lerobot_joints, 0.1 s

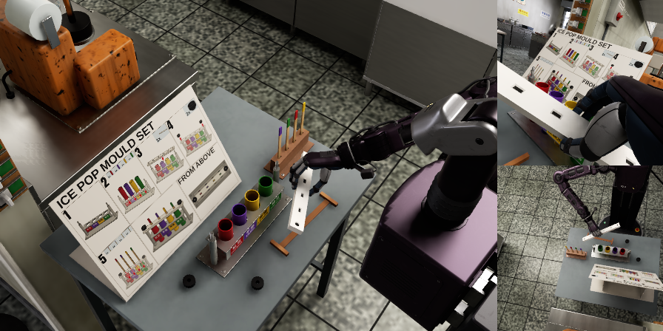R joints 35 72 -76 125 5 -6 79, 376 -113 162, 7 57 -82, 82 43 37, 29, tips 13 16 104, 18 57 106, 3 58 105, -11 57 102, -23 57 92. Torso joints 761. Base. Camera -35 510 1220, 41 -44 -80, -72 -69 1
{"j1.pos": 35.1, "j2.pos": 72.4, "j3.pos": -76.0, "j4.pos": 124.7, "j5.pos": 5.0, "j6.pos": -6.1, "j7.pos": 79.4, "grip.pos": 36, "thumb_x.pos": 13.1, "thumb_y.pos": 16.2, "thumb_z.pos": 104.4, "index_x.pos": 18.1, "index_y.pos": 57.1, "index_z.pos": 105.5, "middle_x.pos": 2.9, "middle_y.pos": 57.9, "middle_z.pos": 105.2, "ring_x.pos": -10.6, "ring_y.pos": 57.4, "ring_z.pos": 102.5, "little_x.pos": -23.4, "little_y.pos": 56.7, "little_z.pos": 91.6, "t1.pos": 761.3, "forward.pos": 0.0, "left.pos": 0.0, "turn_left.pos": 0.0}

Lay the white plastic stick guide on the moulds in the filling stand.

{"j1.pos": 55.9, "j2.pos": 69.3, "j3.pos": -89.7, "j4.pos": 126.9, "j5.pos": 14.6, "j6.pos": -11.3, "j7.pos": 77.9, "grip.pos": 17, "thumb_x.pos": 13.2, "thumb_y.pos": 29.1, "thumb_z.pos": 101.7, "index_x.pos": 17.8, "index_y.pos": 49.5, "index_z.pos": 103.6, "middle_x.pos": 3.0, "middle_y.pos": 56.3, "middle_z.pos": 104.6, "ring_x.pos": -10.5, "ring_y.pos": 56.0, "ring_z.pos": 102.2, "little_x.pos": -23.3, "little_y.pos": 56.8, "little_z.pos": 91.4, "t1.pos": 761.4, "forward.pos": 0.1, "left.pos": -0.2, "turn_left.pos": 0.0}
